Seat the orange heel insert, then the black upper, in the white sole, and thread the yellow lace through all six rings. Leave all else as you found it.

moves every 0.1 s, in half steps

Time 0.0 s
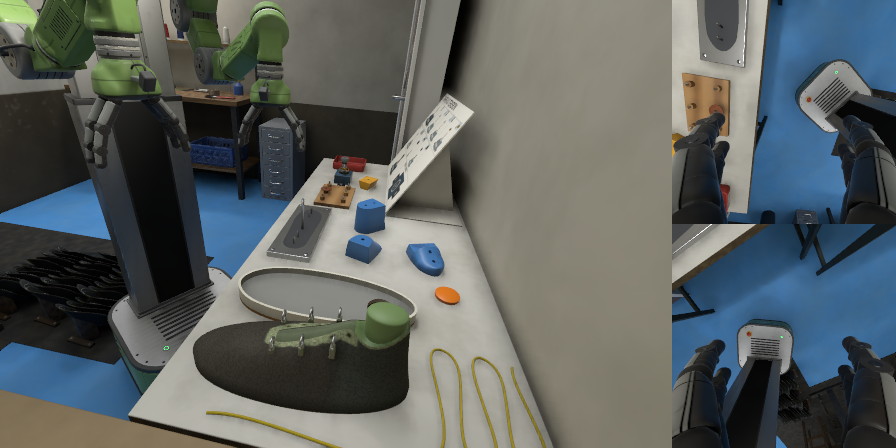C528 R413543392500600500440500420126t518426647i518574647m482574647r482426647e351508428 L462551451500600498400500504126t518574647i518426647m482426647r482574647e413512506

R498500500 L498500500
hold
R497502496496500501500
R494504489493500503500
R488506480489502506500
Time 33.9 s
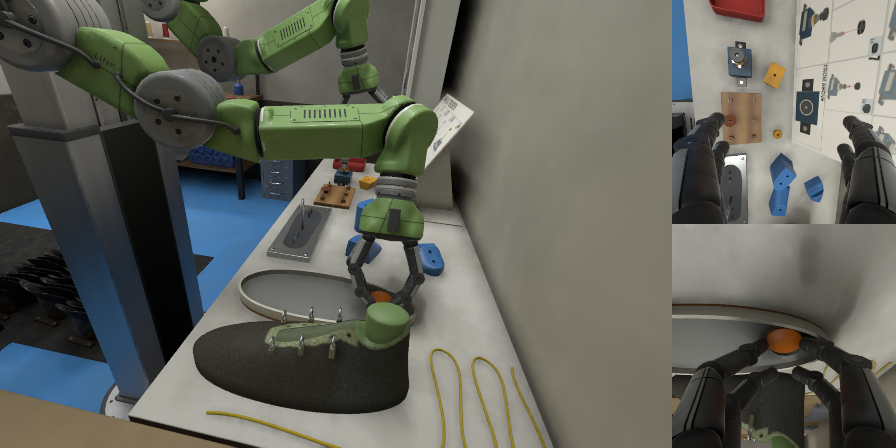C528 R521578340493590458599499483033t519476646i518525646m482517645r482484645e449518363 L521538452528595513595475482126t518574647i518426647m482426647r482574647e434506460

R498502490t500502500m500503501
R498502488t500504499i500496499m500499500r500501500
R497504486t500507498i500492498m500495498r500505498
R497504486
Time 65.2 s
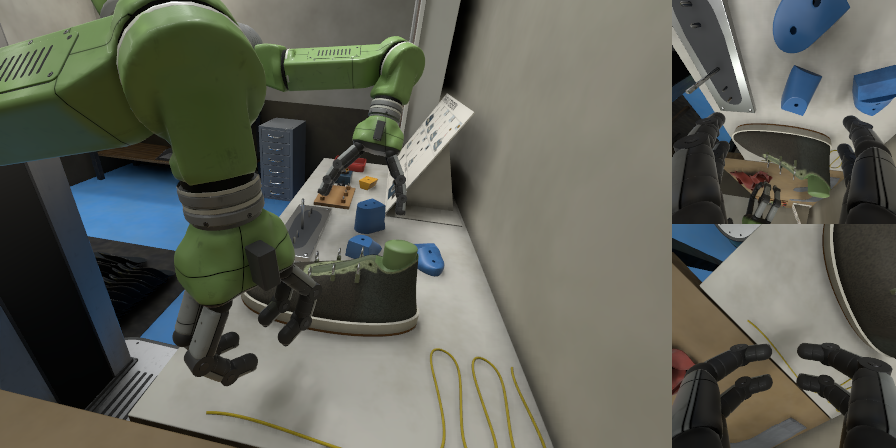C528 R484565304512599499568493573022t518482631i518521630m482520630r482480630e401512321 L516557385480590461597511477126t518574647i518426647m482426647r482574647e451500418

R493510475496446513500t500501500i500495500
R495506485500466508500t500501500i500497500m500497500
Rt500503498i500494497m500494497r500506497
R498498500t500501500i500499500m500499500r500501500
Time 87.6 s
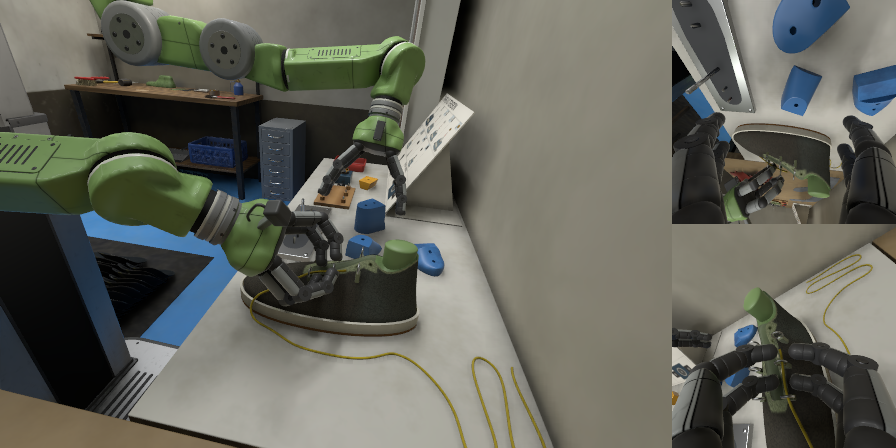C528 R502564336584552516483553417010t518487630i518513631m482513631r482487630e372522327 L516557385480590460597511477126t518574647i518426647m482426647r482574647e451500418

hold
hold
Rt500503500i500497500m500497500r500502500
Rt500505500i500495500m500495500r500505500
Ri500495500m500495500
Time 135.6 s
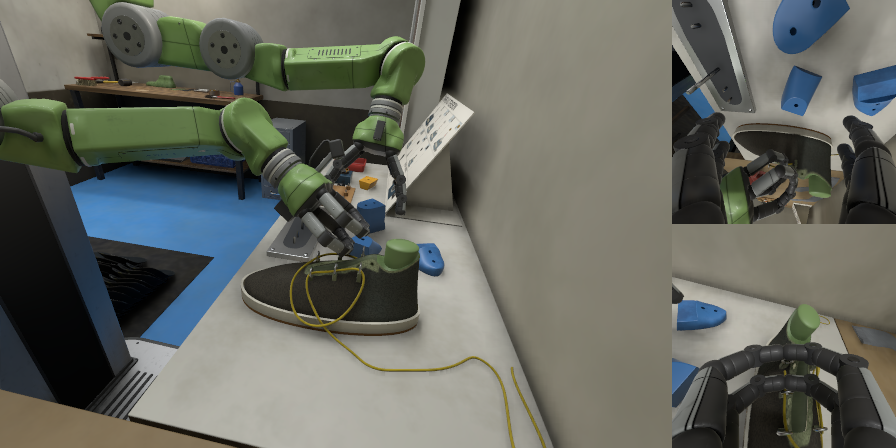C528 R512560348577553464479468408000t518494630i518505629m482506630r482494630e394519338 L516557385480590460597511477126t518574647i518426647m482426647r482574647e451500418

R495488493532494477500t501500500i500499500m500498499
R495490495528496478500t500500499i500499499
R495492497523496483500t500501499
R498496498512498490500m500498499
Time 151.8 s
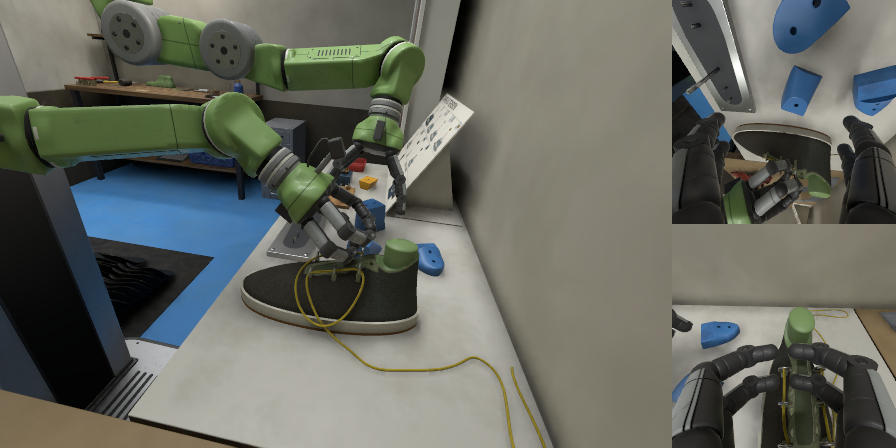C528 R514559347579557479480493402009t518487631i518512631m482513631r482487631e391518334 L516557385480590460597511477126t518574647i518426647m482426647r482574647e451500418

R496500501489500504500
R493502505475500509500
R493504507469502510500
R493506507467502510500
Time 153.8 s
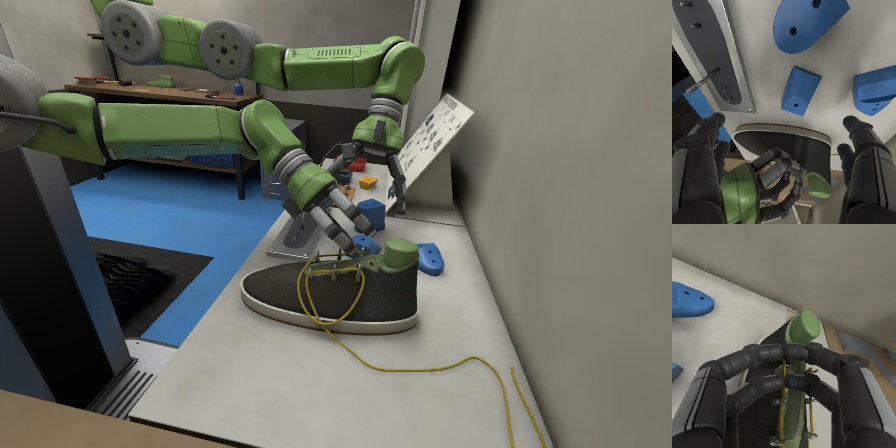C528 R515560348570552451482447417000t519493630i518506630m482507630r482493630e402516343 L516557385480590460597511477126t518574647i518426647m482426647r482574647e451500418

Rt500495500i500506500m500506500r500494500
Rt500495501i500506501
hold
Ri500502500
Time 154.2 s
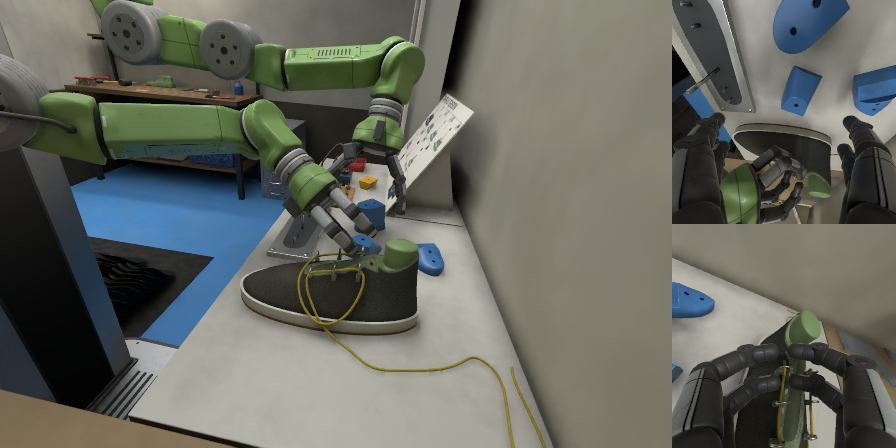C528 R515560348570552451482447417009t519487631i518512631m482513630r482488630e402516343 L515557385480590460597511477126t518574647i518426647m482426647r482574647e451500418

hold
R496500501
R486502503
R478506504
R482504501
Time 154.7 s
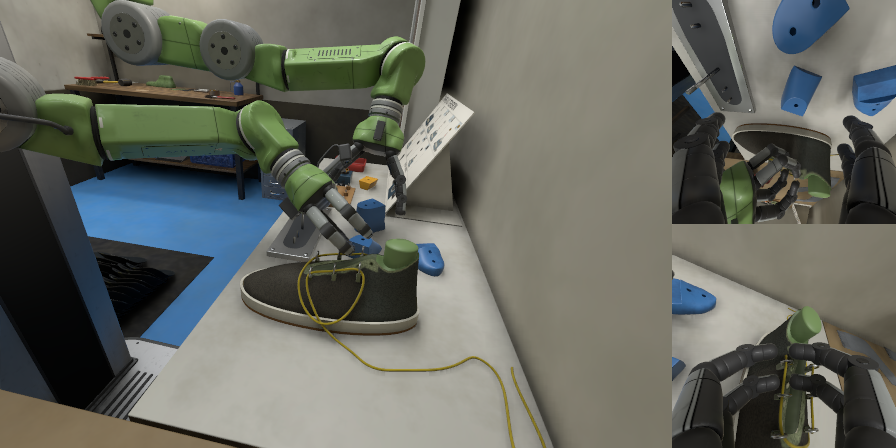C528 R512561349570552452482447417010t519487631i518513630m482513631r482487630e401517343 L516558385480590460597511477126t518574647i518426647m482426647r482574647e451500418

R492500500500500500500
R498498498
Rt500504500i500497500m500497500r500502500
Rt500506500i500495500m500495500r500504500
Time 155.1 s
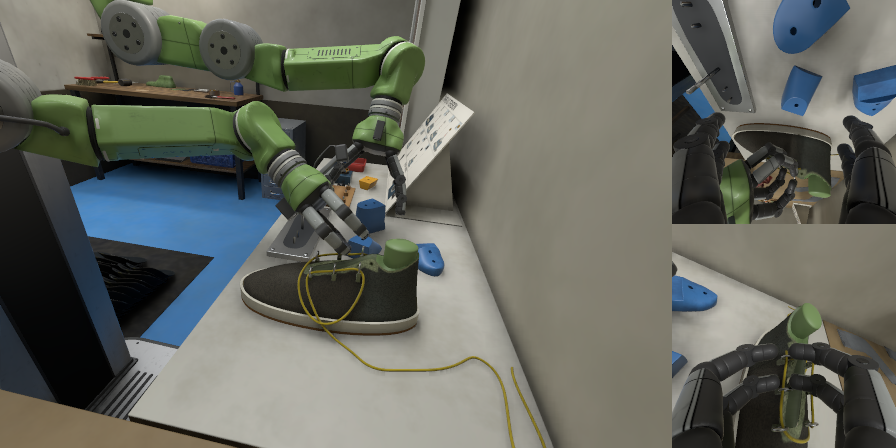C528 R512561349570552452482447417009t519488631i518512630m482512630r482488630e400517343 L516557385480590460597511477126t518574647i518426647m482426647r482574647e451500418

Rr500504500
Rt500504500i500495500m500495500r500505500
R500498498t500504500i500495500m500495500r500505500
R507496497r500505500
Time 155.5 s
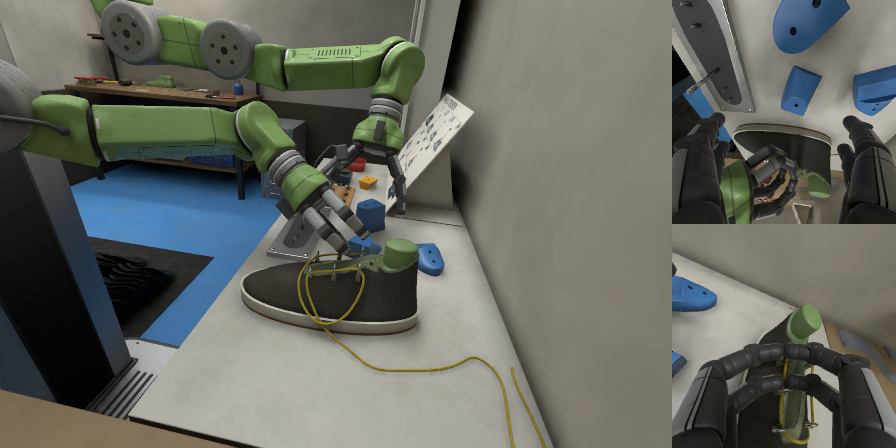C528 R512561349570552452482447417000t519493631i518507631m482507631r482492631e400517343 L516557385480590460597511477126t518574647i518426647m482426647r482574647e451500418

R515492495t500500499i500499499m500499499r500500499
R513492495t500498499i500501499m500501499r500498500
Rt500495499i500504499m500504499r500496499
Rt500494500i500506500m500506500r500495500
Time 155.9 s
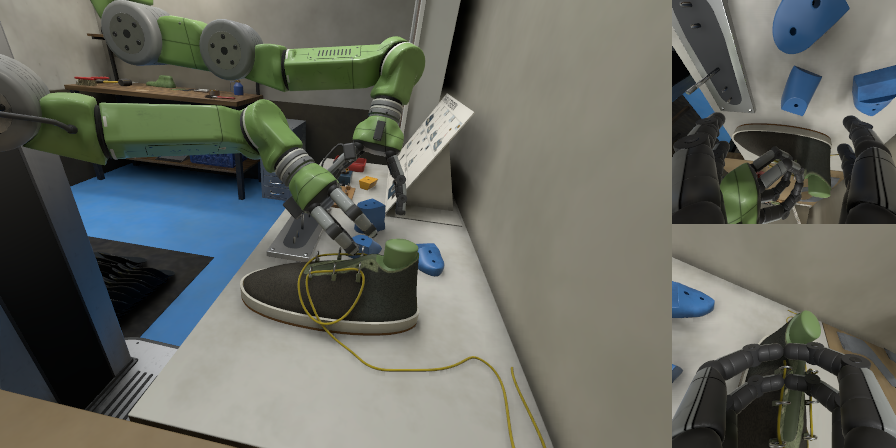C528 R515560348570552451482447417000t519492631i518508631m482508631r482491631e402516343 L516558385480590460597511477126t518574647i518426647m482426647r482574647e451500418

Ri500505500m500505500
hold
hold
hold
R496500501
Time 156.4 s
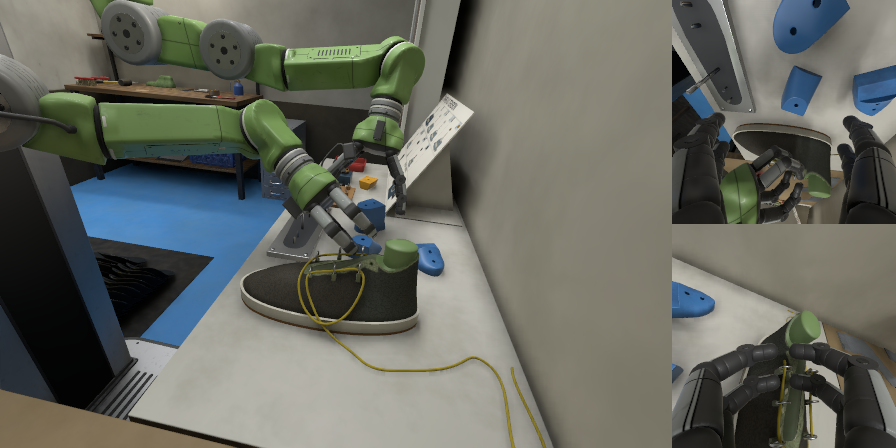C528 R515560348570552452482447417010t519487631i518513631m482513631r482488631e402517343 L516557385480590460597511477126t518574647i518426647m482426647r482574647e451500418

R488502502
R478506502
R482504501
hold
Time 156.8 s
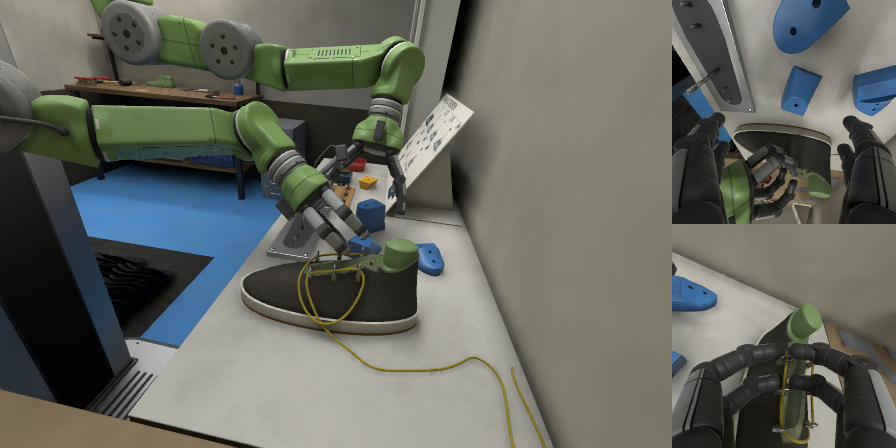C528 R512561349570552452482447417010t519487631i518513631m482513631r482488631e400517343 L515557385480590460597511477126t518574647i518426647m482426647r482574647e451500418

hold
Rt500504500i500497500m500497500r500503500
Rt500506500i500495500m500495500r500505500
Ri500495500m500495500r500505500
Rt500505500i500495500m500495500r500505500
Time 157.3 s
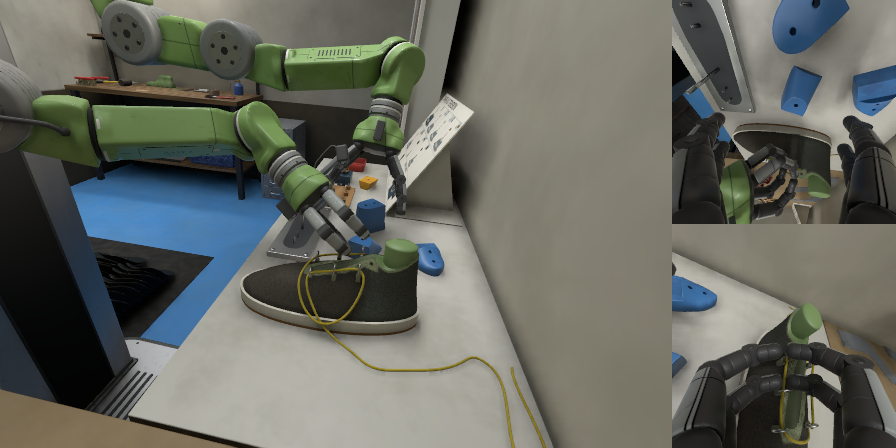C528 R512561349570552452482447417001t519492631i518509631m482509631r482491631e400517343 L516558385480590460597511477126t518574647i518426647m482426647r482574647e451500418

R498498498t500502500i500497500m500497500r500502500
R507496497t500501498i500496498m500496498r500504498
R517492495t500503497i500494496m500494496r500506496
Rt500501498i500497497m500497497r500503497
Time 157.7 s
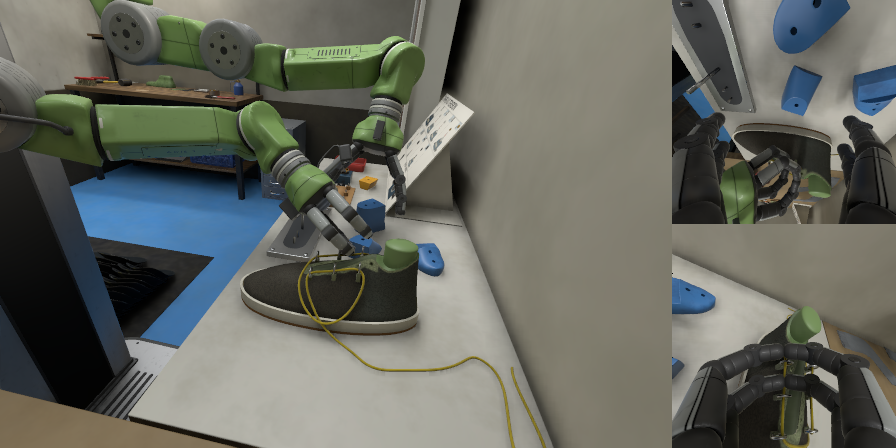C528 R514561348570552451482447417000t519494630i518506630m482506630r482494630e402517343 L515557385480590460597511477126t518574647i518426647m482426647r482574647e451500418

R504496499t500497500i500503500m500503500r500497500
Rt500494501i500506501m500506501r500494501
Rt500494501i500506501m500506501r500493501
hold
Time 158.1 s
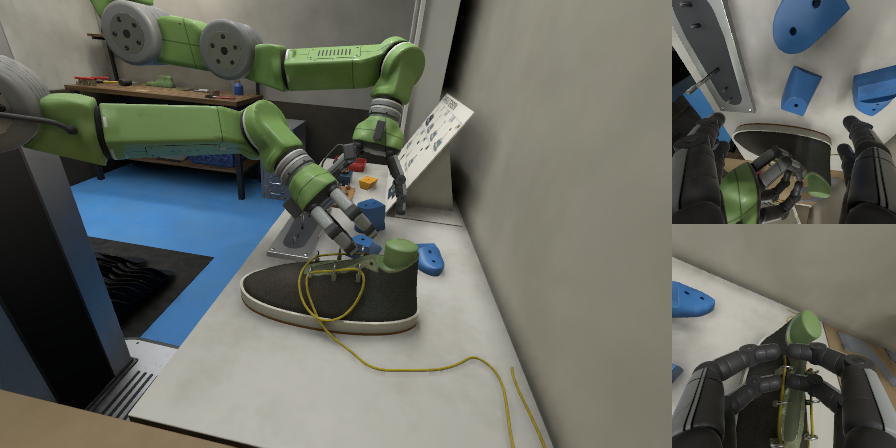C528 R515560348570552451482447417006t519489631i518511631m482511631r482489631e402517343 L516557385480590460597511477126t518574647i518426647m482426647r482574647e451500418

Rr500498500
hold
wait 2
R494500501
R493502503t500504500i500497500m500497500r500503500
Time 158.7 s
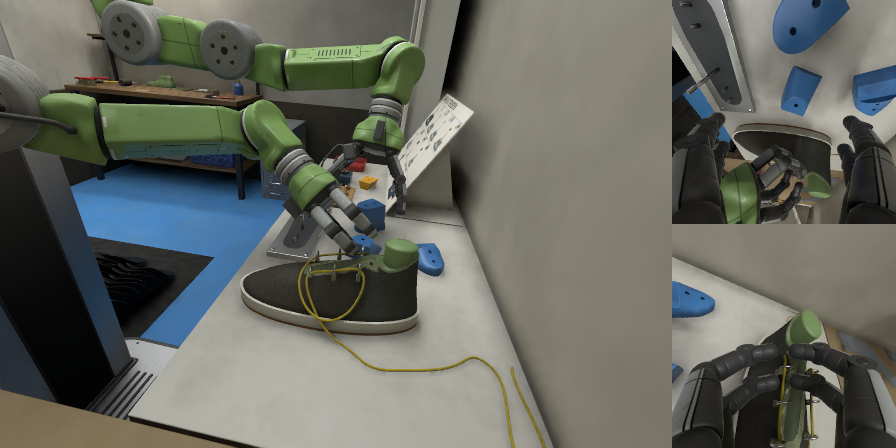C528 R514561348570552452482447417010t519487631i518513631m482513631r482487631e402517343 L516557385480590460597511477126t518574647i518426647m482426647r482574647e451500418

R494502503t500506500i500495500m500495500r500505500
Ri500495500m500495500r500505500
Rt500504500i500495500m500494500r500505500
Rt500504500i500495500r500505500
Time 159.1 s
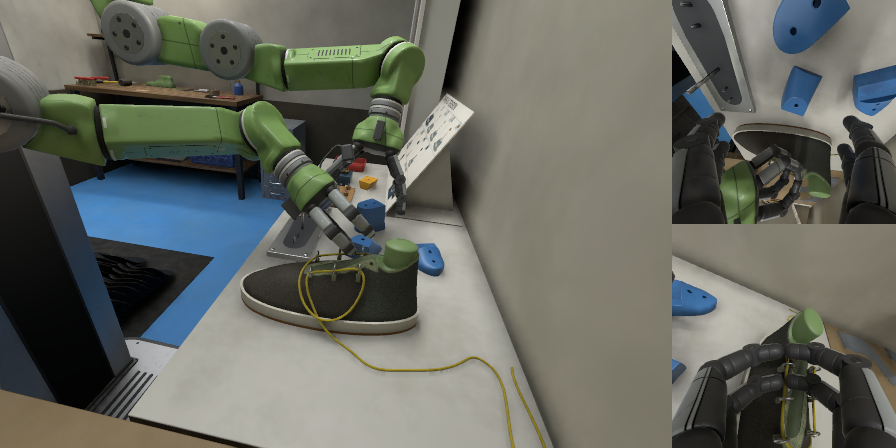C528 R514561349570552452482447417000t519493631i518508631m482508631r482491631e402517344 L516557385480590460597511477126t518574647i518426647m482426647r482574647e451500418

R506496497t500501499i500496498m500497498r500503498
R511494496t500502498i500495497m500495497r500505497
R507494497t500500498i500498497m500498497r500502497
Rt500497499i500503499m500503499r500497499
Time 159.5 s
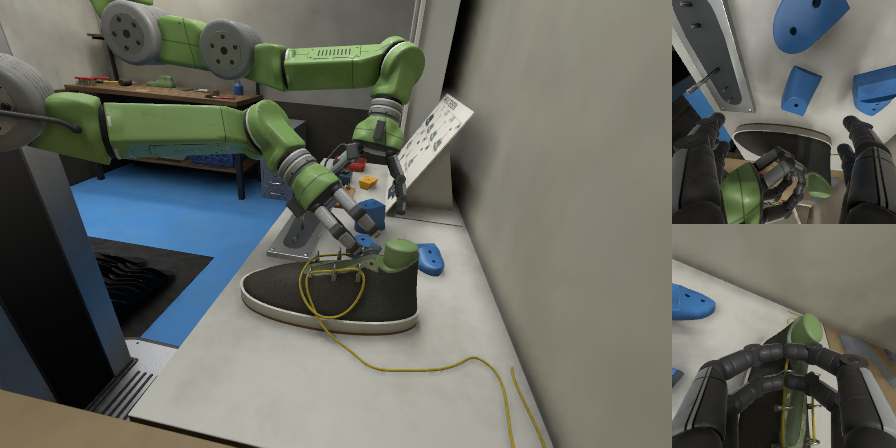C528 R516560348570552451482447417000t519493631i518506631m482506631r482493631e403516344 L516557385480590460597511477126t518574647i518426647m482426647r482574647e451500418

Rt500494500i500506500m500506500r500494500
Ri500506501m500507501
Rm500504501
Rm500502500
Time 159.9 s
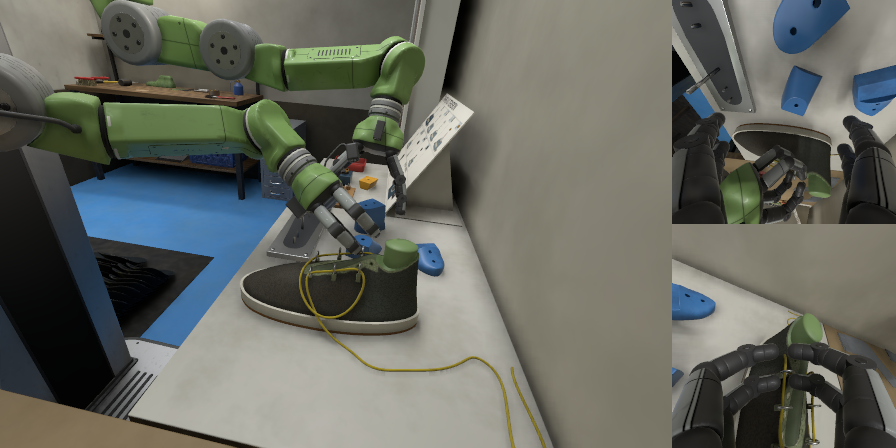C528 R516560348570552452482447417009t519488630i518512631m482513631r482487631e403516344 L516557385480590460597511477126t518574647i518426647m482426647r482574647e451500418

Ri500501500
hold
R492502502
R484504503t500503500i500497500m500497500r500503500
Rt500505500i500495500m500495500r500505500
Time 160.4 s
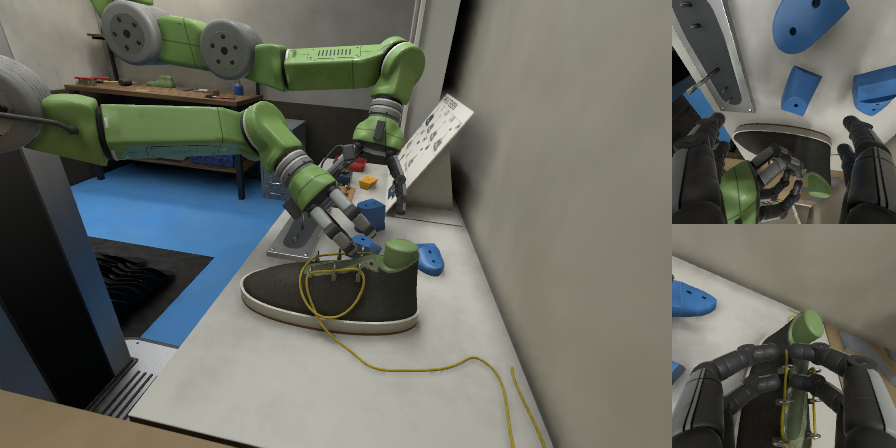C528 R514561349570552452482447417008t519488630i518512631m482513631r482488631e402517344 L516558385480590460597511477126t518574647i518426647m482426647r482574647e451500418

R494500499t500505500i500495500m500495500r500505500
R498498498t500504500i500495500m500495500r500505500
R500498498t500504500i500495500m500495500r500505500
R506496497t500504500i500495500m500495500r500505500
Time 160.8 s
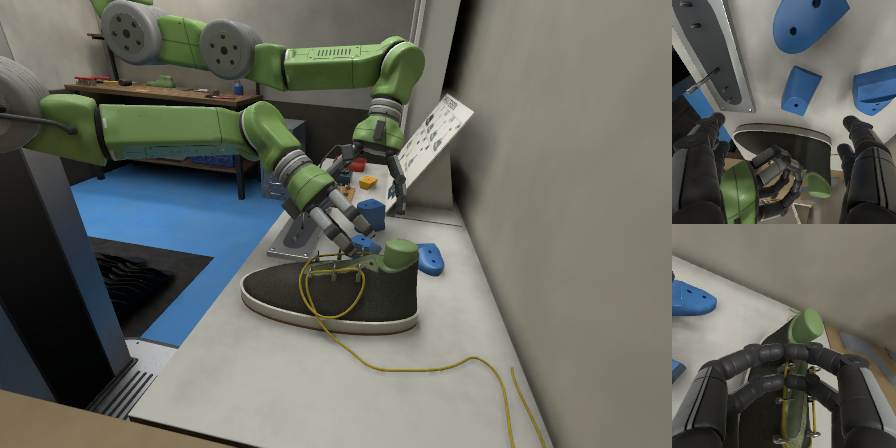C528 R514561349570552452482447417000t519494631i518507632m482507632r482493632e402517344 L516557385480590460597511477126t518574647i518426647m482426647r482574647e451500418

R509494496t500496500i500503499m500503499r500497499
R507494497t500493499i500506499m500507498r500493498
Rm500508498r500492498
Rt500497500m500505500r500495500
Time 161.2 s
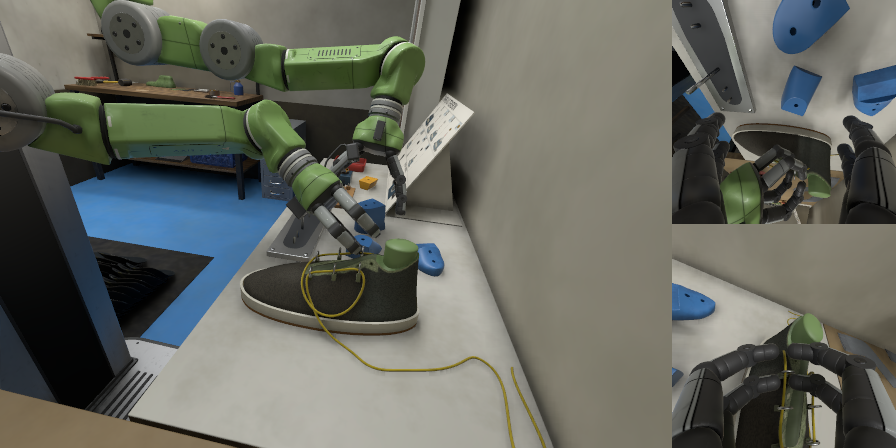C528 R516560348570552452482447417008t519487630i518512631m482513630r482487630e403516344 L516558385480590460597511477126t518574647i518426647m482426647r482574647e451500418

Ri500502500m500501500r500499500
hold
Rm500499500r500501500
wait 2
R496492501506500499500 L494494501
R494482501512500498500t500497500i500503500m500503501r500497501 L491490504
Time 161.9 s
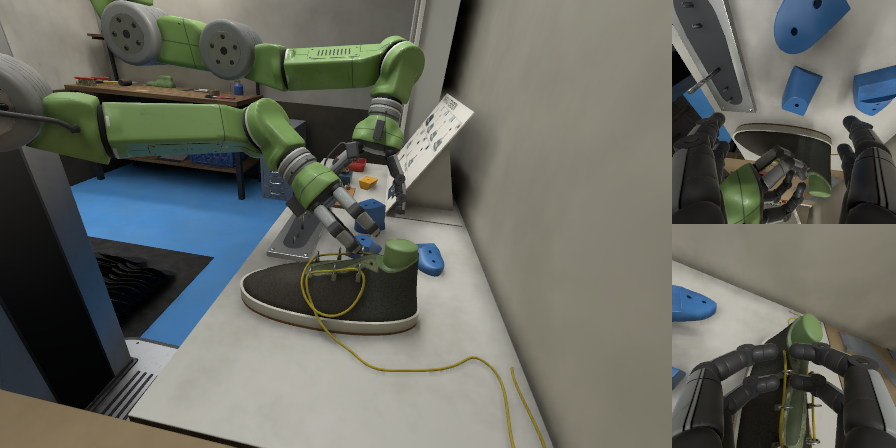C528 R516560349570553453482449416010t519487631i518513631m482513630r482487630e403516344 L515557385480590460597511477126t518574647i518426647m482426647r482574647e451500418

R492468500520500496500t500495500i500505500m500505501r500495501 L487484507
R487456498527500495500t500497500i500503500m500502500r500497500 L483480509
R476444492534502498500t500494500i500506500m500506500r500494500 L482476514
R465436486535502501500t500499500i500502500m500502500r500498500 L480474514
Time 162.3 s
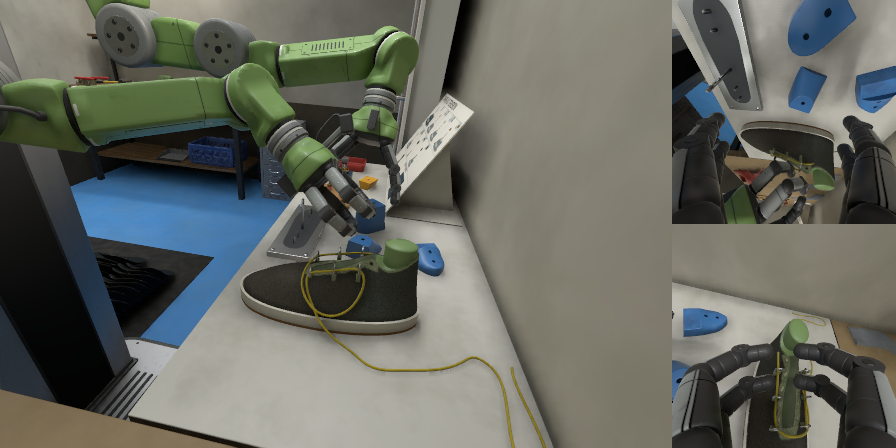C528 R512550348571560464481468407021t519481631i518518631m482518631r482482631e398515340 L512553388481590460597511477126t518574647i518426647m482426647r482574647e448500419

R455426480535502503500t500494500i500506500m500507500r500493500 L480474514
R448420475534504508500t500499500i500501500m500501500r500499500 L482476514
R446420474534504510500t500494500i500506500m500506500r500494500e471490477 L482476514
R450428475530504508500t500490500i500510500m500510500r500490500e482506483 L482476514
